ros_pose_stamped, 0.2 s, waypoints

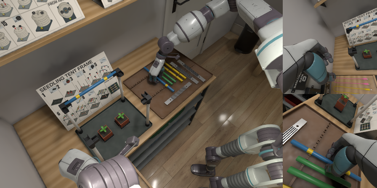R 473 -504 28, -17 -15 -97, 69 69 -23, 18, tips 22 40 152, 33 78 154, 9 79 154. L 698 200 437, 0 0 -100, -94 34 0, 36, tips 21 -30 154, 34 -86 155, 9 -86 154. Base. Camera 532 303 1003, 4 -57 -82, -100 -6 -1
right_pose: {position: {x: 0.4727, y: -0.5042, z: 0.0281}, orientation: {x: -0.379, y: -0.918, z: 0.103, w: 0.048}}
right_gripper: {position: 0.0178}
right_thumb: {thumb_x: 0.0217, thumb_y: 0.0401, thumb_z: 0.1524}
right_index: {index_x: 0.0334, index_y: 0.0782, index_z: 0.1543}
right_middle: {middle_x: 0.0095, middle_y: 0.0786, middle_z: 0.1541}
left_pose: {position: {x: 0.6977, y: 0.2004, z: 0.4370}, orientation: {x: -0.574, y: 0.819, z: 0.000, w: 0.002}}
left_gripper: {position: 0.0359}
left_thumb: {thumb_x: 0.0212, thumb_y: -0.0297, thumb_z: 0.1536}
left_index: {index_x: 0.0336, index_y: -0.0860, index_z: 0.1546}
left_middle: {middle_x: 0.0092, middle_y: -0.0861, middle_z: 0.1544}
base: {forward: 0.0000, left: 0.0000, turn_left: 0.000}

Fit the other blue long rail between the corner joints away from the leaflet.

right_pose: {position: {x: 0.4716, y: -0.5053, z: 0.0271}, orientation: {x: -0.379, y: -0.918, z: 0.102, w: 0.048}}
right_gripper: {position: 0.0183}
right_thumb: {thumb_x: 0.0212, thumb_y: 0.0401, thumb_z: 0.1534}
right_index: {index_x: 0.0334, index_y: 0.0757, index_z: 0.1543}
right_middle: {middle_x: 0.0095, middle_y: 0.0761, middle_z: 0.1541}
left_pose: {position: {x: 0.6976, y: 0.1999, z: 0.4373}, orientation: {x: -0.574, y: 0.819, z: 0.000, w: 0.002}}
left_gripper: {position: 0.0358}
left_thumb: {thumb_x: 0.0212, thumb_y: -0.0291, thumb_z: 0.1536}
left_index: {index_x: 0.0337, index_y: -0.0866, index_z: 0.1546}
left_middle: {middle_x: 0.0085, middle_y: -0.0863, middle_z: 0.1543}
base: {forward: -0.0001, left: 0.0001, turn_left: 0.000}
